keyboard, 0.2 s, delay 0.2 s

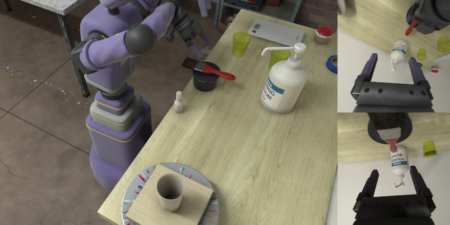R 122 634 814, 67 67 -32, 43 0 90, 68. L 111 464 777, 27 91 -32, 25 26 93, 68. Camera 801, 0 77 64, 100 0 0

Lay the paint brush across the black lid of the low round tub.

-
